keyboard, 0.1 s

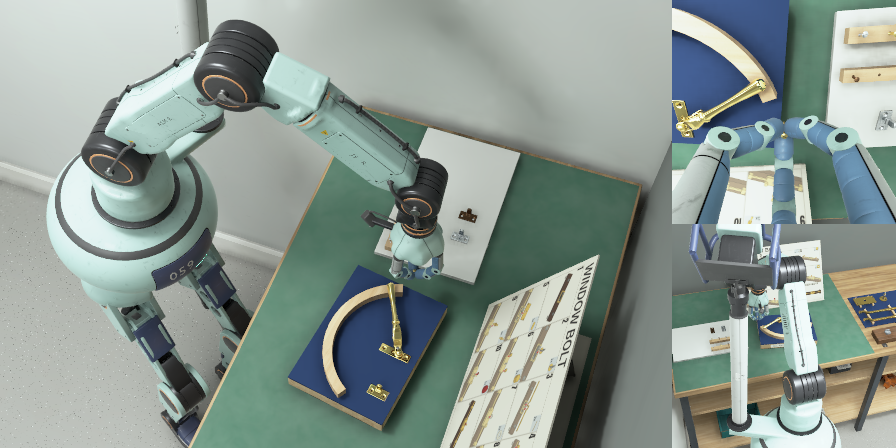R 109 1453 872, 0 100 1, 82 -1 58, 2, tips 0 -9 146, 8 5 146, -8 4 146. Base. Camera 1550, -2 83 56, 100 2 0

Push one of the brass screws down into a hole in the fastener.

> a3 r1 s23 e1 x1
